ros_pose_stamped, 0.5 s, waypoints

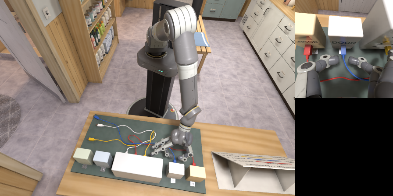R 534 381 56, 59 11 -80, 30 -95 10, 24, tips 0 -25 158, 30 125 157, 0 23 160, -30 124 157. Base. Camera 850 355 886, -56 -28 -78, -49 87 4
pose: {position: {x: 0.5343, y: 0.3810, z: 0.0562}, orientation: {x: -0.935, y: -0.160, z: -0.316, w: 0.002}}
gripper: {position: 0.0242}
thumb: {thumb_x: 0.0000, thumb_y: -0.0249, thumb_z: 0.1580}
index: {index_x: 0.0303, index_y: 0.1248, index_z: 0.1566}
middle: {middle_x: 0.0000, middle_y: 0.0226, middle_z: 0.1602}
ring: {ring_x: -0.0303, ring_y: 0.1242, ring_z: 0.1568}
base: {forward: 0.0000, left: 0.0000, turn_left: 0.000}

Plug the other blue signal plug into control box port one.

pose: {position: {x: 0.5017, y: 0.3872, z: 0.1190}, orientation: {x: -0.938, y: -0.136, z: -0.318, w: -0.008}}
thumb: {thumb_x: 0.0000, thumb_y: -0.0248, thumb_z: 0.1580}
index: {index_x: 0.0303, index_y: 0.1253, index_z: 0.1563}
middle: {middle_x: 0.0000, middle_y: 0.0222, middle_z: 0.1600}
ring: {ring_x: -0.0303, ring_y: 0.1245, ring_z: 0.1566}
